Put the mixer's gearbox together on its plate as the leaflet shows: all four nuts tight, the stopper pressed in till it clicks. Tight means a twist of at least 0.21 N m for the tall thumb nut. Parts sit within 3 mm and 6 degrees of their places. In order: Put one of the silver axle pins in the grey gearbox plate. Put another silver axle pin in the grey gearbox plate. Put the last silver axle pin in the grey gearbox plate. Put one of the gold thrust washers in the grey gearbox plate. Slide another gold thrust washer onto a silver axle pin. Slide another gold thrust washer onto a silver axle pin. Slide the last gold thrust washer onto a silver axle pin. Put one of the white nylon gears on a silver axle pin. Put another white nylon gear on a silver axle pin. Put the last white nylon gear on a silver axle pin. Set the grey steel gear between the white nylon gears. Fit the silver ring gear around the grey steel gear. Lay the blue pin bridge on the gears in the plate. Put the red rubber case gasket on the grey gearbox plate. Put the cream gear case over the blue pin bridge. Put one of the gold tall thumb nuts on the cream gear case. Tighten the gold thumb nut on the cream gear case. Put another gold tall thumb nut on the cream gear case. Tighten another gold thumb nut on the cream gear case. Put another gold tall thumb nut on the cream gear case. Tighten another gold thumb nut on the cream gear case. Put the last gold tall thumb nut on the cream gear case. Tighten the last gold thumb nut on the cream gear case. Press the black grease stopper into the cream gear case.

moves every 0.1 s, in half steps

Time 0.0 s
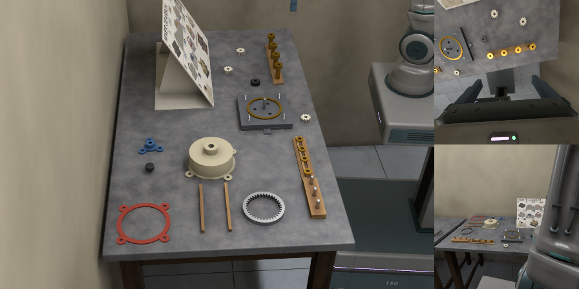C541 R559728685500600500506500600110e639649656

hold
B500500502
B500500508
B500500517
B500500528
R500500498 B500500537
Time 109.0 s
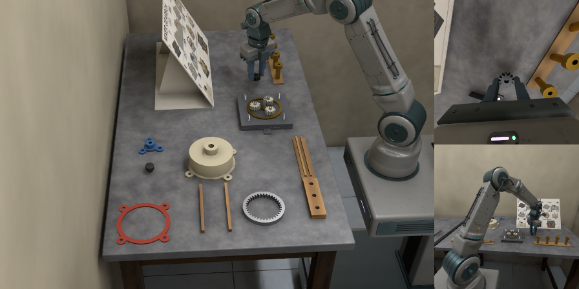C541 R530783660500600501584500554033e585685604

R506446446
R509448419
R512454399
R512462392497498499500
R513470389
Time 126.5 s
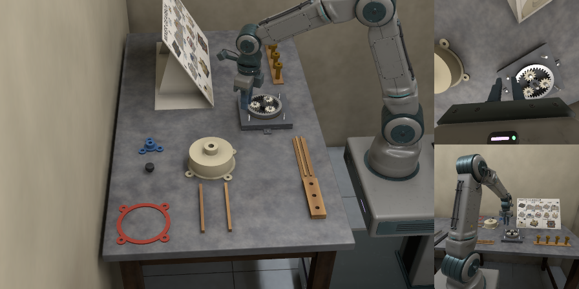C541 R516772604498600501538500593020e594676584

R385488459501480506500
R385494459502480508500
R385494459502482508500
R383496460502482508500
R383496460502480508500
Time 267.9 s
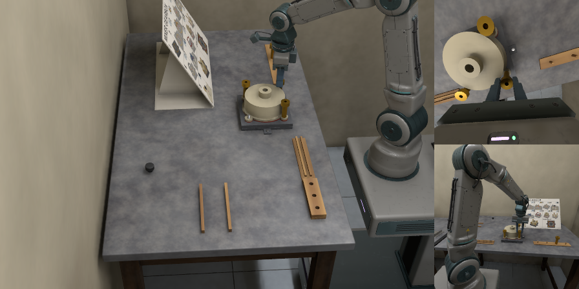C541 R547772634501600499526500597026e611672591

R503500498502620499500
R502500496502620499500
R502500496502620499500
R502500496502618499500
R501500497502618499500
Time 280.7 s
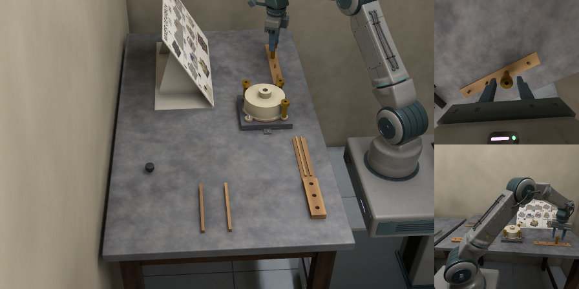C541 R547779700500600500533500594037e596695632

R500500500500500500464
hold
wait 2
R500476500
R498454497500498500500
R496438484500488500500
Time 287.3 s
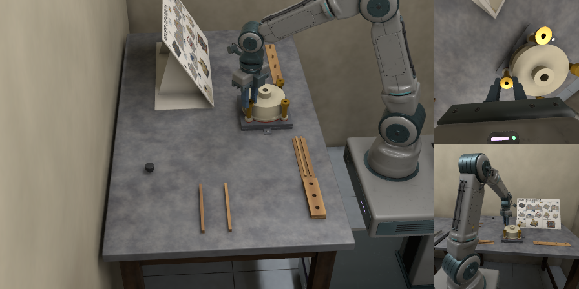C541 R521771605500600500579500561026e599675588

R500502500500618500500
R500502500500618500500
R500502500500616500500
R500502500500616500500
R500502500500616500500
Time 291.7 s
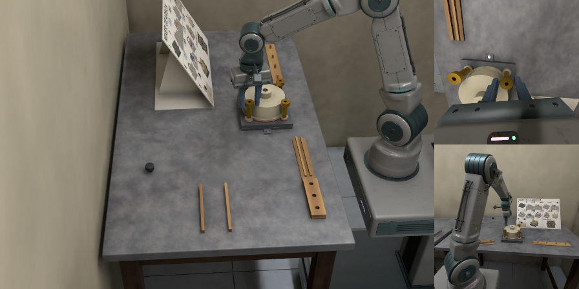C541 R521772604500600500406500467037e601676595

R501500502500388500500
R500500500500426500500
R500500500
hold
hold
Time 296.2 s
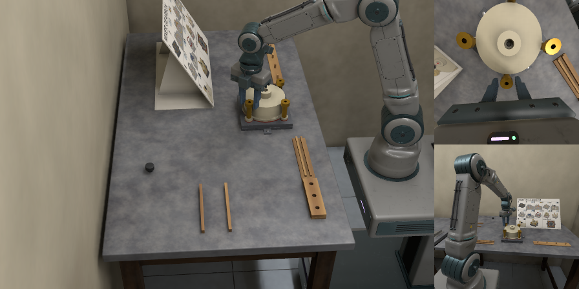C541 R521772605500600500584500445037e598675584

R500500500500380500500
R500500500500382500500
R500502500500380500500
R500500500500380500500
R501500502500382500500
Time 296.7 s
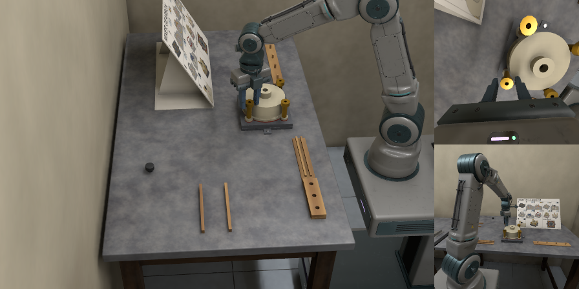C541 R521772605500600500584500554037e599675587

R500500500500382500500
R500500500502380499500
R500500500502380499500
R500500500500380500500
R500500500500382500500
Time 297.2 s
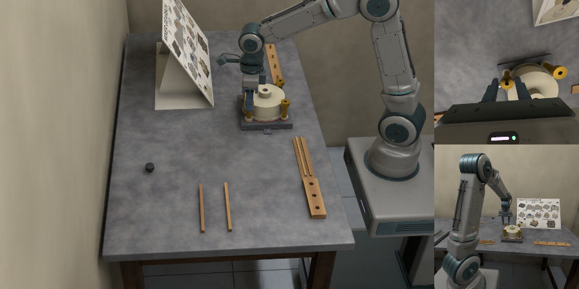C541 R521772605500600500496500600037e599675589

R500500500500382500500
R502500499500380500500
R500500500500380500500
R500500500500380500500
R500500500500382500500e505502520
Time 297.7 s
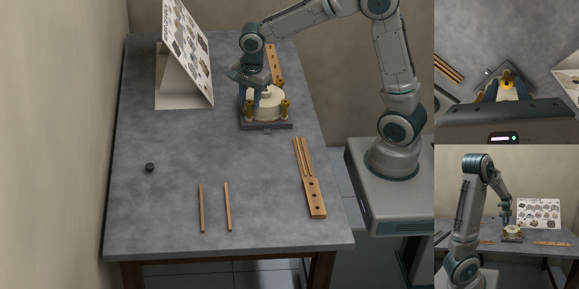C541 R521772605500600500417500556037e600676592

R500500500500382500500
R501500502500382500500
R500500500501380502500
R500500500501380502500
R500500500500388500500
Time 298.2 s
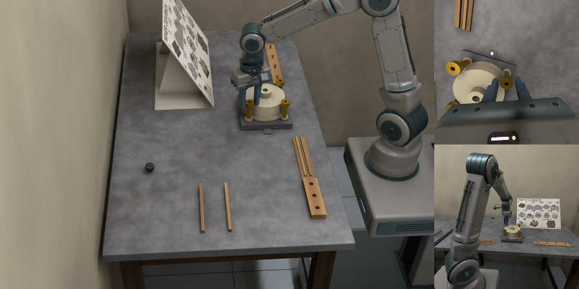C541 R521772605499600500415499448037e601676597

R499500498500426500500
hold
hold
hold
hold
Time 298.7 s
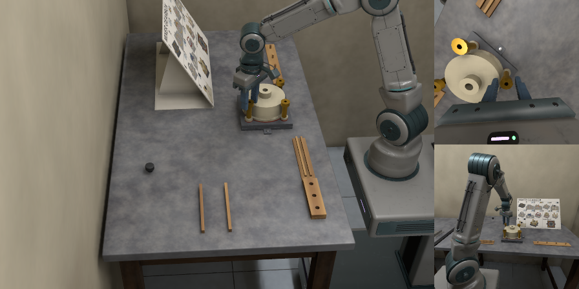C541 R521772605499600500436499423037e601676598

R500500500500510500464
R500500500500526500500
R500500500500560500500
R500500500500594500500
R500500500500614500500
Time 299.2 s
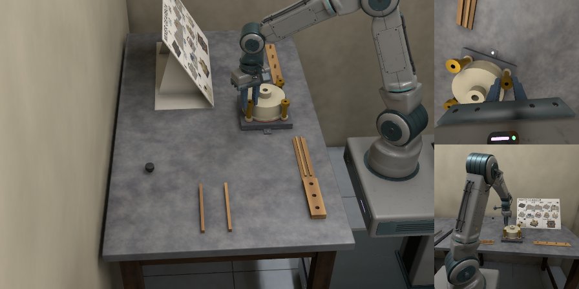C541 R521772605500600500407500462026e601676596

R500500500500620500500
R500500500500620500500
R500500500500620500500
R500500500500620500500
R500500500498620501500
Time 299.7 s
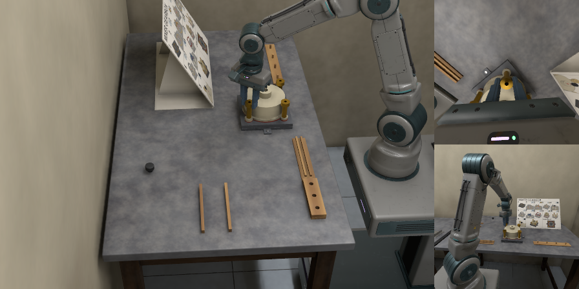C541 R521772605500600500421500561026e600675592

R500500500498620501500
R500500500498618501500
R500500500500618500500
R500500500498620501500
R502500499498620501500e500500496
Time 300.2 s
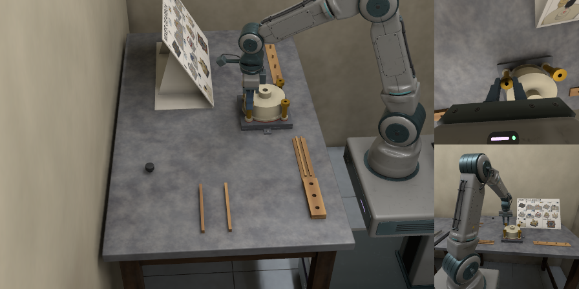C541 R521772605500600500513500599026e599675589

R502500499498620501500
R502500499498620501500
R502500499498620501500
R502500499498618501500
R502500499498618501500
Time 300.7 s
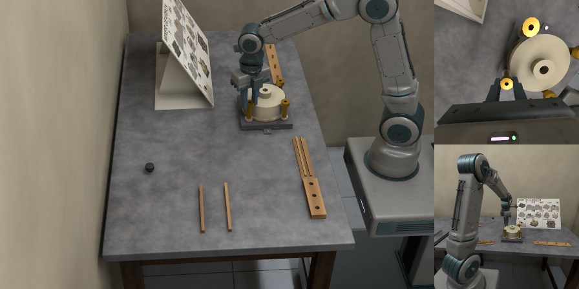C541 R521772605500600500592500540026e598675587

R502500499498620501500
R499500498498620501500
R499500498498620501500
R499500498500620500500
R499500498501620502500
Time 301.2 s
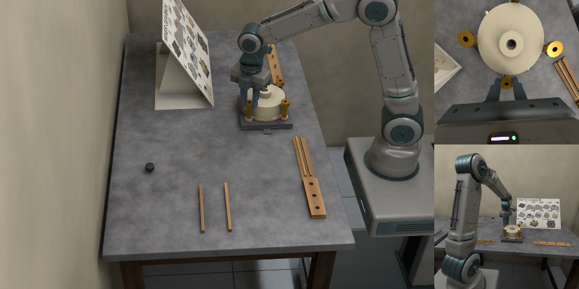C541 R521772605500600500586500449026e597675584

R499500498501618502500
R500500500501618502500
R500500500501612502500
R500500500501574502500
hold
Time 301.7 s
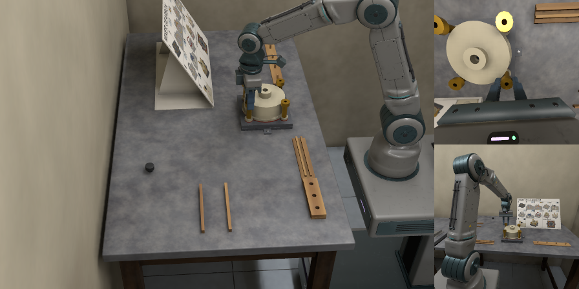C541 R521772605500600500511500401026e597675581

hold
R500500500500500500500
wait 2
R499500498500490500511
R499500498500476500500
R500500500500442500500
R501500502500412500500e506500515
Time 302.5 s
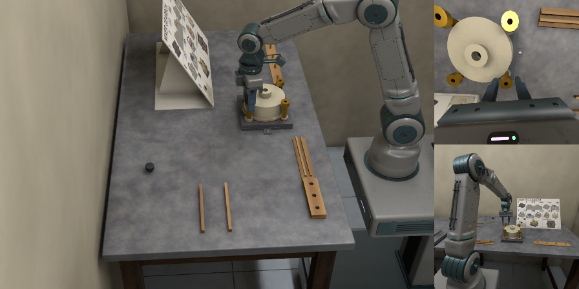C541 R521773604500600500520500402037e597675581

R500498500500394500500
R500498500500390500500
R500500500500390500500
R500500500500390500500
R500500500500390500500
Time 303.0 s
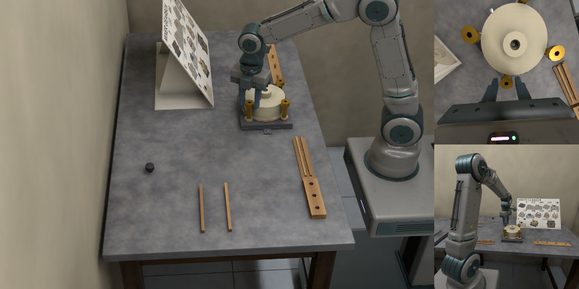C541 R521772605500600500594500466037e598675584

R500500500500390500500
R500500500500390500500
R500500500500388500500
R500500500500388500500
R500500500500390500500
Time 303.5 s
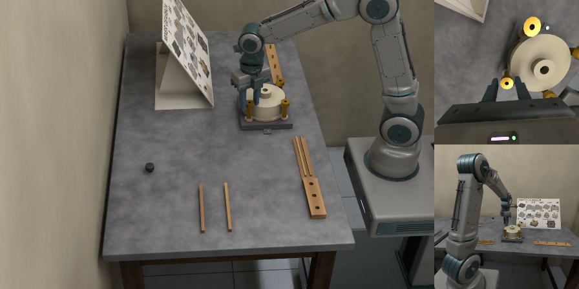C541 R521772605500600500581500558037e599675587

R500500500500390500500
R500500500500390500500
R500500500500390500500
R500500500502390499500
R501500502502390499500
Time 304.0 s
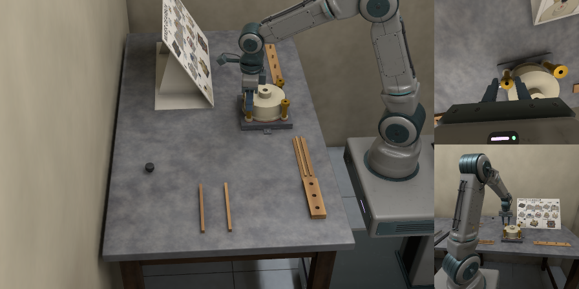C541 R521772605500600500499500600037e599675589

R500500500500390500500e505500518
R500500500500390500500
R500500500500390500500
R500500500500388500500
R500500500500390500500
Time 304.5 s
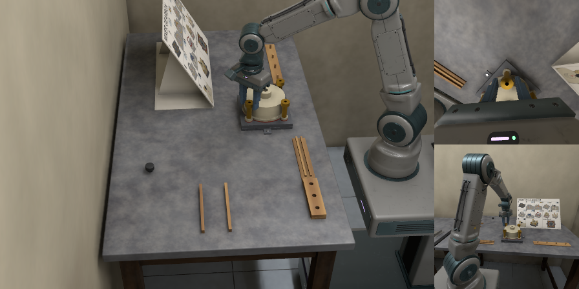C541 R521772605500600500417500556037e600676592

R500500500500390500500
R500500500500396500500
R500500500500432500500
hold
R499500498500496500500
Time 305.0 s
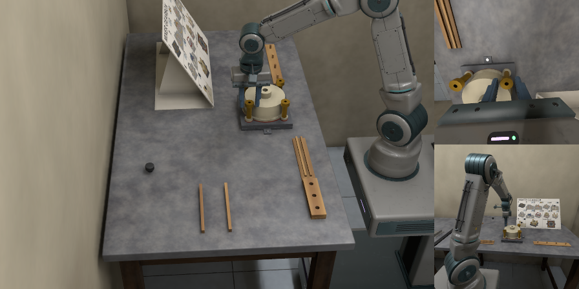C541 R521772605500600500400500491037e600676595

R500500500
hold
R500500500500506500464
R500500500500514500500
R500500500500540500500
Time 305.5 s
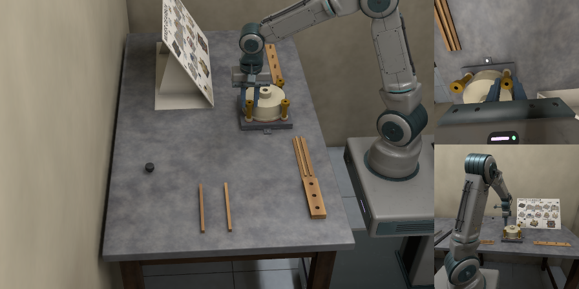C541 R521772605500600500400500498026e600676594

R500500500500574500500
R500500500500600500500
R500500500500608500500
R500500500500610500500
R500500500500610500500
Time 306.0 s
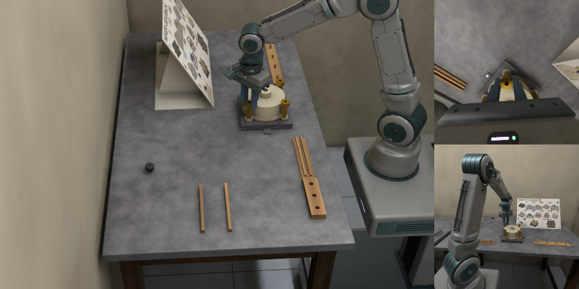C541 R521772605500600500434500575026e600676591

R500500500500612500500
R500500500500612500500
R502500499500610500500
R502500499500610500500
R502500499500610500500
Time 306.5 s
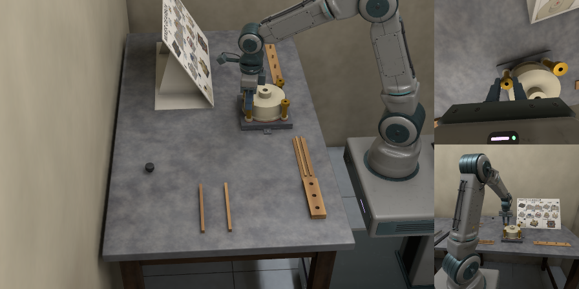C541 R521773605500600500524500597026e599675588

R502500499500610500500
R502500499500610500500e501500497
R502500499500610500500
R502500499500610500500
R502500499500610500500
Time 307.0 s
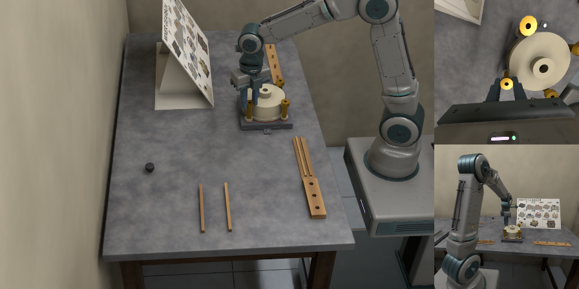C541 R521773605500600500593500536026e598675587

R502500499500612500500
R501500497500612500500
R501500497500610500500
R499500498500610500500
R499500498500610500500
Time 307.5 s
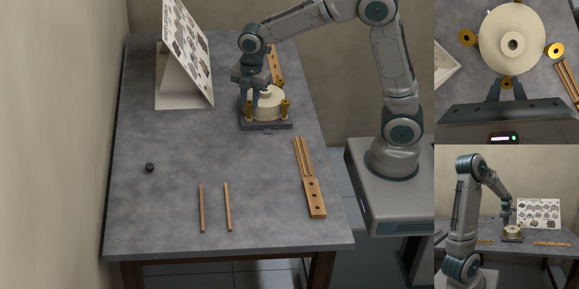C541 R521773605500600500582500443026e598675584

R499500498500610500500
R499500498500596500500
R499500498500568500500
R499500498500546500500
R499500498500538500500
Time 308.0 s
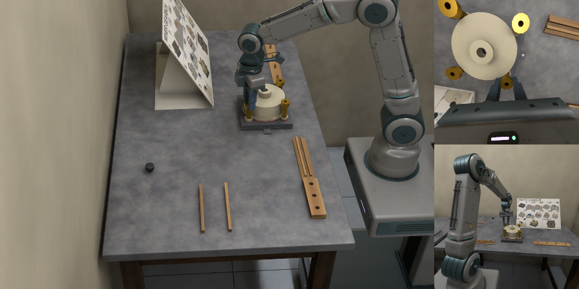C541 R521773605500600500531500405026e597675582

R499500498500536500500
R499500498500536500500
R499500498500528500500
hold
R499500498500504500500
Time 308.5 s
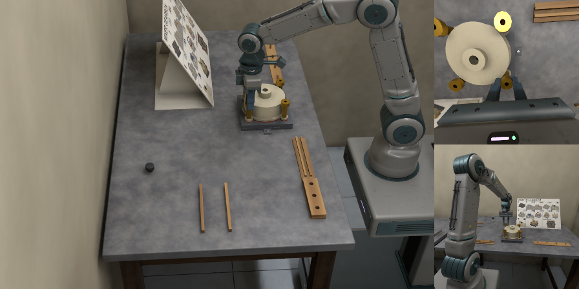C541 R521773605500600500509500400026e597675581

hold
hold
R499500498500488500511
R499500498500474500500
R500500500501442502500
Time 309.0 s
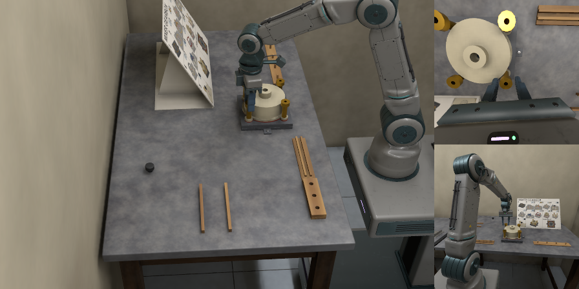C541 R521773604500600500520500402037e597675581

R501500502501410502500
R501498502500392500500
R500500500499390498500
R500500500500390500500
R500500500500390500500
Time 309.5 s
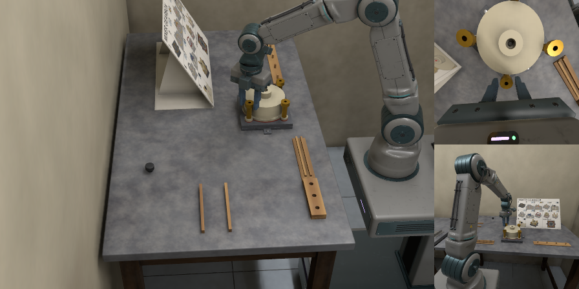C541 R521773604500600500586500449037e598675583

R500498500500390500500e504500516
R500500500502390499500
R501500502500390500500
R500500500500390500500
R500500500500390500500
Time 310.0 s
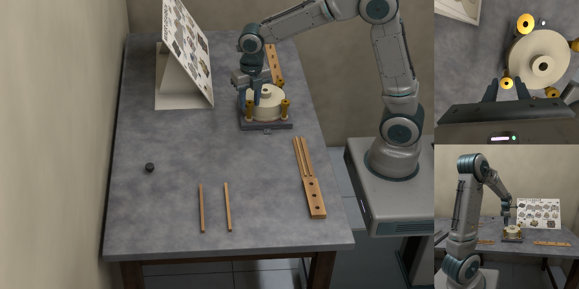C541 R521773605500600500587500549037e599675586

R500500500500390500500
R500500500500390500500
R500500500500388500500
R500500500500388500500
R500500500502390499500
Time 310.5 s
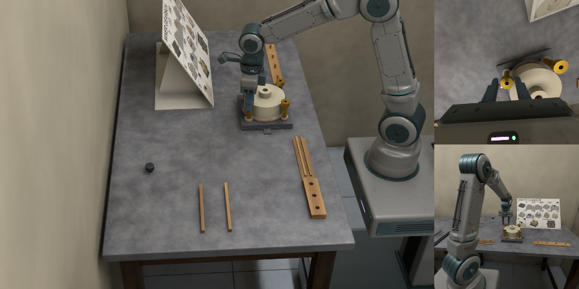C541 R521773605500600500508500600037e599675589

R500500500502390499500
R500500500500390500500
R500500500500390500500
R500500500500390500500e504500519
R500500500500390500500
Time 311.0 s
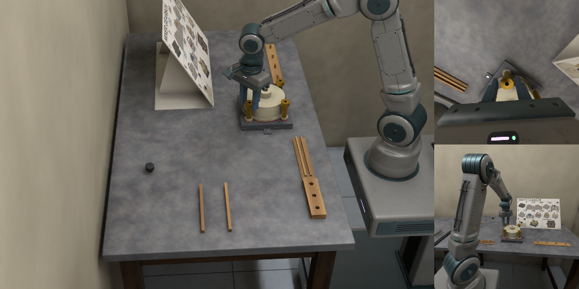C541 R521773604500600500423500564037e600676591

R501500502500390500500
R500502500500390500500
R499500498500396500500
R500500500500432500500
hold
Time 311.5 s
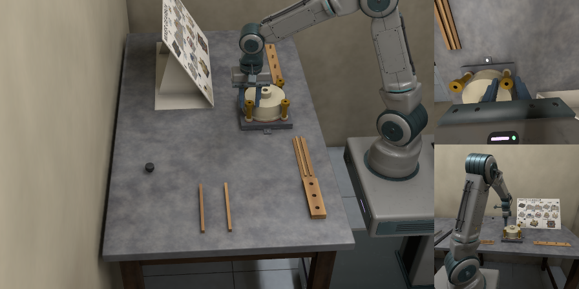C541 R521773605500600500400500493037e600676595

R500500500500496500500
hold
hold
R500500500500510500464
R500500500500526500500
R500500500500560500500
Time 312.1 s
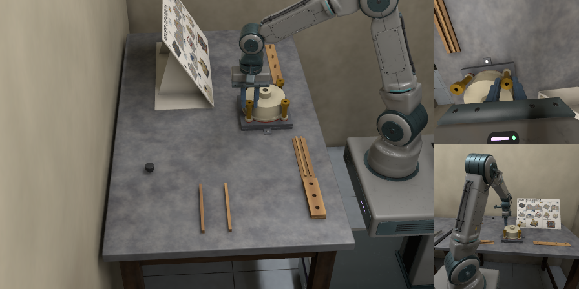C541 R521773605500600500400500499026e600676595

R500500500500594500500
R500500500500614500500
R500500500500618500500
R500500500500618500500
R500500500500618500500
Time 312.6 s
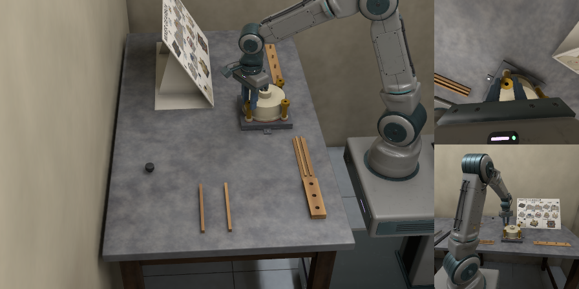C541 R521773605500600500447500585026e599675591

R500500500500618500500
R500500500500618500500
R502500499500618500500
R502500499500620500500
R502500499500620500500
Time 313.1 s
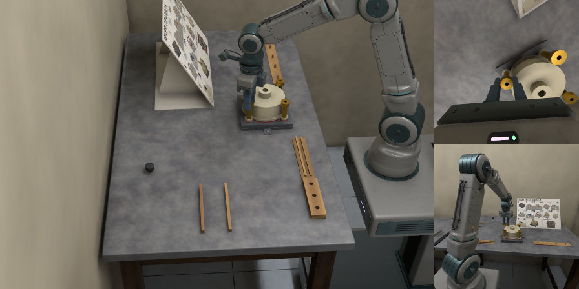C541 R521773605500600500546500589026e599675588

R502500499500618500500
R502500499500618500500
R502500499500618500500e500500496
R502500499500618500500
R502500499500618500500
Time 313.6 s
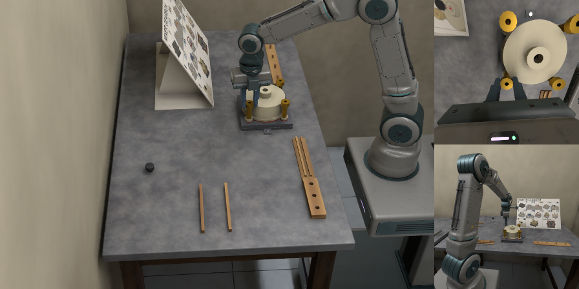C541 R521773605500600500600500506026e598675586

R499500498500618500500
R499500498500614500500
R499500498500590500500
R499500498500564500500
R499500498500548500500
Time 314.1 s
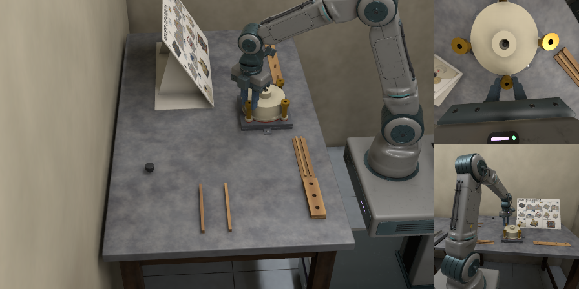C541 R521773605500600500575500434026e597675583

R499500498500544500500
R499500498500544500500
R499500498500544500500
R499500498501546502500
R499500498501542502500
